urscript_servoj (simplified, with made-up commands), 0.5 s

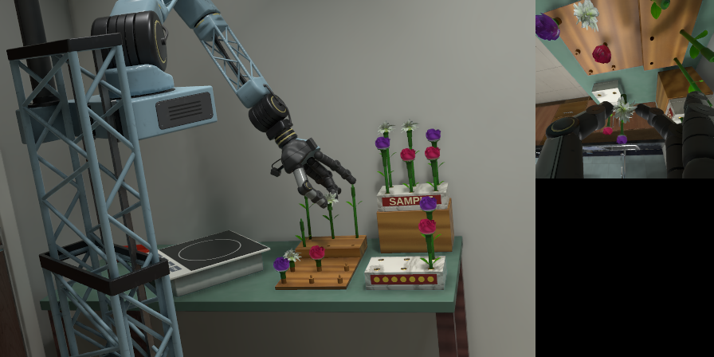R joints -46 66 -35 126 7 -2 6, 555 -39 204, 17 -50 -85, 96 27 4, 36, tips 0 -32 175, 30 108 170, 0 28 178, -30 104 171. Torso joints 846. Camera -715 -1321 666, 63 75 -21, 74 -66 -13
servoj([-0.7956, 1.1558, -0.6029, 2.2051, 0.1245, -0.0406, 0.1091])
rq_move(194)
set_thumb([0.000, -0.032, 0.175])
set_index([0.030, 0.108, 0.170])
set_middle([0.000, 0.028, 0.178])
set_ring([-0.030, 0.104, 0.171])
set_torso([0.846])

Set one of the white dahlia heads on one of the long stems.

servoj([-0.7927, 1.1323, -0.6314, 2.2616, -0.0606, -0.2803, -0.0649])
rq_move(218)
set_thumb([0.000, -0.028, 0.175])
set_index([0.030, 0.113, 0.166])
set_middle([0.000, 0.024, 0.177])
